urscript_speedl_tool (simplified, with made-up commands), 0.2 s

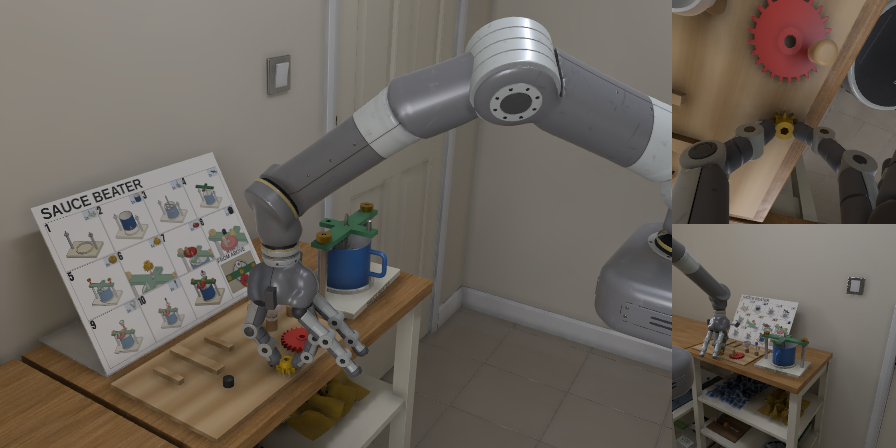R -67 630 961, 4 100 -1, 97 -4 -24, 17, tips 0 -21 176, 30 121 160, 0 19 178, -30 122 159. Camera 669, 1 38 93, 100 -3 0

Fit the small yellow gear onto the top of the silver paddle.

speedl(in_tool([0.000, 0.000, 0.000, 0.00, 0.00, 0.00]), a=5)
rq_move(251)
set_thumb([0.000, 0.006, 0.000])
set_index([0.000, -0.021, 0.016])
set_middle([0.000, -0.014, -0.004])
set_ring([0.000, -0.026, 0.021])
